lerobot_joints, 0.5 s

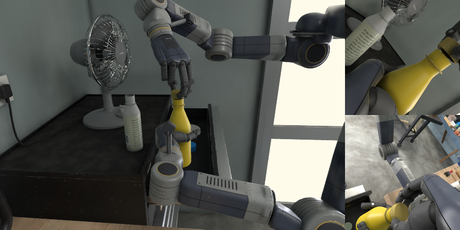R joints -7 97 -59 37 107 -105 -71, 500 83 1167, 0 0 -100, -57 82 0, 25, tips 15 25 124, 24 65 125, 6 66 125, -10 43 56, -22 42 51. L joints 34 38 -42 69 114 -83 5, 486 48 1052, -57 -82 -1, -82 57 -5, 31, tips 8 -8 123, 21 -54 119, 4 -54 116, -12 -52 117, -30 -72 111. Torso joints 602. Camera 447 680 1351, 11 -92 -38, -99 -11 -3
{"right_j1.pos": -6.5, "right_j2.pos": 96.9, "right_j3.pos": -58.9, "right_j4.pos": 37.0, "right_j5.pos": 106.5, "right_j6.pos": -105.4, "right_j7.pos": -70.9, "right_grip.pos": 26, "right_thumb_x.pos": 15.1, "right_thumb_y.pos": 25.3, "right_thumb_z.pos": 124.1, "right_index_x.pos": 24.1, "right_index_y.pos": 64.8, "right_index_z.pos": 124.6, "right_middle_x.pos": 6.2, "right_middle_y.pos": 66.5, "right_middle_z.pos": 125.0, "right_ring_x.pos": -9.8, "right_ring_y.pos": 42.6, "right_ring_z.pos": 55.7, "right_little_x.pos": -21.8, "right_little_y.pos": 41.8, "right_little_z.pos": 50.9, "left_j1.pos": 33.6, "left_j2.pos": 37.7, "left_j3.pos": -41.7, "left_j4.pos": 68.9, "left_j5.pos": 114.2, "left_j6.pos": -82.7, "left_j7.pos": 5.3, "left_grip.pos": 33, "left_thumb_x.pos": 8.5, "left_thumb_y.pos": -7.8, "left_thumb_z.pos": 123.4, "left_index_x.pos": 21.3, "left_index_y.pos": -54.2, "left_index_z.pos": 119.4, "left_middle_x.pos": 3.9, "left_middle_y.pos": -54.3, "left_middle_z.pos": 115.8, "left_ring_x.pos": -11.7, "left_ring_y.pos": -52.2, "left_ring_z.pos": 117.4, "left_little_x.pos": -29.9, "left_little_y.pos": -71.6, "left_little_z.pos": 111.5, "t1.pos": 602.0}

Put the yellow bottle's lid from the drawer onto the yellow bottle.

{"right_j1.pos": -5.9, "right_j2.pos": 95.3, "right_j3.pos": -58.9, "right_j4.pos": 38.6, "right_j5.pos": 106.0, "right_j6.pos": -104.4, "right_j7.pos": -70.9, "right_grip.pos": 10, "right_thumb_x.pos": 18.1, "right_thumb_y.pos": 50.3, "right_thumb_z.pos": 116.1, "right_index_x.pos": 22.2, "right_index_y.pos": 54.1, "right_index_z.pos": 121.1, "right_middle_x.pos": 6.2, "right_middle_y.pos": 53.5, "right_middle_z.pos": 119.9, "right_ring_x.pos": -9.9, "right_ring_y.pos": 42.8, "right_ring_z.pos": 55.4, "right_little_x.pos": -21.4, "right_little_y.pos": 41.7, "right_little_z.pos": 51.1, "left_j1.pos": 33.7, "left_j2.pos": 37.8, "left_j3.pos": -41.8, "left_j4.pos": 69.1, "left_j5.pos": 114.1, "left_j6.pos": -82.6, "left_j7.pos": 5.4, "left_grip.pos": 18, "left_thumb_x.pos": 8.8, "left_thumb_y.pos": -22.3, "left_thumb_z.pos": 123.7, "left_index_x.pos": 20.4, "left_index_y.pos": -45.6, "left_index_z.pos": 115.8, "left_middle_x.pos": 4.7, "left_middle_y.pos": -47.1, "left_middle_z.pos": 110.4, "left_ring_x.pos": -11.1, "left_ring_y.pos": -46.6, "left_ring_z.pos": 114.6, "left_little_x.pos": -28.9, "left_little_y.pos": -69.7, "left_little_z.pos": 111.6, "t1.pos": 602.1}
